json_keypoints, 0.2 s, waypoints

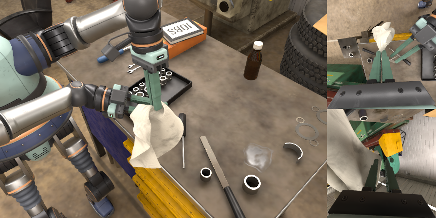R 452 306 1116, 71 67 -19, -60 73 33, 17. L 486 262 1197, 21 -10 -97, -98 2 -22, 3. Camera 843 4 1651, -53 42 -73, 65 76 -4
{"right": {"points": [366.5, 224.9, 1139.0, 463.2, 292.4, 1109.9, 440.9, 319.3, 1122.0]}, "left": {"points": [460.7, 273.6, 1313.2, 475.4, 261.8, 1194.1, 497.5, 261.3, 1199.0]}}

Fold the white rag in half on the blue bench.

{"right": {"points": [369.6, 226.2, 1138.4, 465.4, 294.7, 1109.7, 444.6, 319.8, 1121.0]}, "left": {"points": [460.8, 273.6, 1313.2, 476.7, 261.7, 1194.4, 496.2, 261.3, 1198.8]}}
